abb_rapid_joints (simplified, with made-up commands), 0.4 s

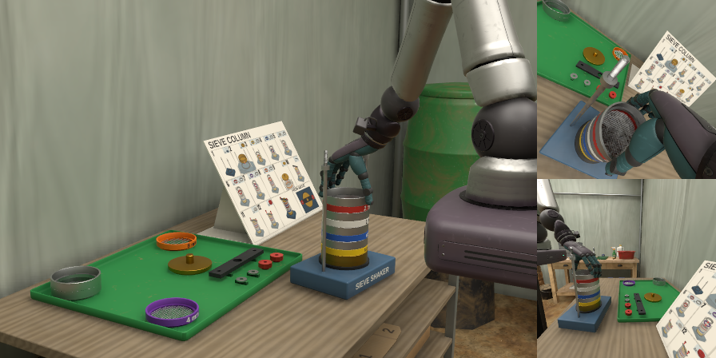R joints 37 25 -3 125 -80 -19 55, 424 -214 196, 0 0 -100, 98 -18 0, 96, tips 15 -12 122, 21 105 125, 4 102 125, -12 98 121, -28 96 106. Torso joints 775. Base. Camera -113 1058 551, 48 -84 -23, -87 -50 0
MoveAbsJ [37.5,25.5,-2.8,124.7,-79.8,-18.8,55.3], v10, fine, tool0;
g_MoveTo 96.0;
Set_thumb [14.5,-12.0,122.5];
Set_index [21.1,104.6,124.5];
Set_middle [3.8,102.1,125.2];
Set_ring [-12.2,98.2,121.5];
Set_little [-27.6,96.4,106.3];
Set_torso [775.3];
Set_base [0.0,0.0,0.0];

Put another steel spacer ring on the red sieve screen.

MoveAbsJ [37.8,23.3,-2.5,124.7,-86.6,-18.4,62.4], v30, fine, tool0;
g_MoveTo 83.2;
Set_thumb [16.9,39.2,123.6];
Set_index [20.0,73.8,127.5];
Set_middle [3.7,81.8,124.3];
Set_ring [-12.3,94.8,121.3];
Set_little [-27.6,95.3,107.2];
Set_base [-0.1,0.1,0.0];
